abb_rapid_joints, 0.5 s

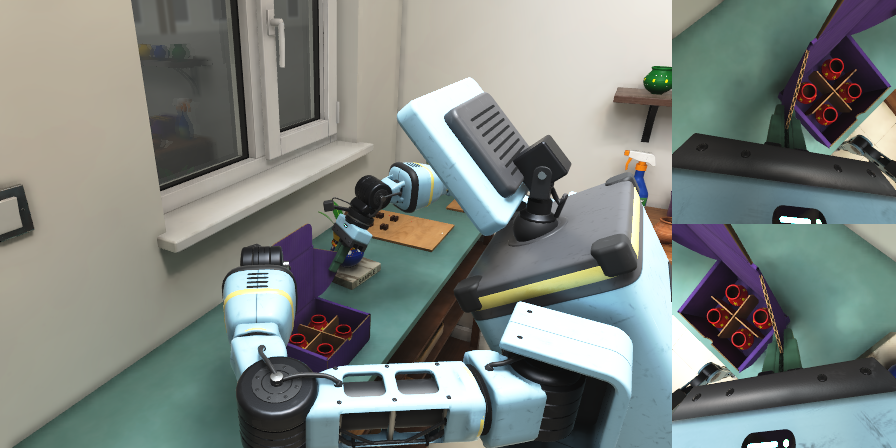R joints 130 42 -93 99 -87 61 5, 602 -127 158, 31 40 -86, 79 -61 0, 2. L joints 123 42 -84 97 -89 66 1, 606 132 157, 30 -41 -86, -81 -58 0, 2. Torso joints 324. Base. Camera 55 820 752, 45 -80 -40, -87 -49 0
T_ROB_R: MoveAbsJ [130.2,41.7,-93.4,98.7,-87.1,60.6,5.4], vmax, fine, tool0;
T_ROB_R: g_MoveTo 2.2;
T_ROB_L: MoveAbsJ [123.2,41.8,-84.1,96.9,-89.4,65.8,0.7], vmax, fine, tool0;
T_ROB_L: g_MoveTo 2.2;
Set_torso [324.0];
Set_base [0.0,0.0,0.0];

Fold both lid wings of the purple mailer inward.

T_ROB_R: MoveAbsJ [133.1,39.0,-96.3,106.5,-101.4,63.9,40.3], vmax, fine, tool0;
T_ROB_R: g_MoveTo 0.5;
T_ROB_L: MoveAbsJ [125.4,39.9,-87.0,105.4,-103.4,68.8,35.2], vmax, fine, tool0;
T_ROB_L: g_MoveTo 0.4;
Set_base [0.1,-0.1,0.0];
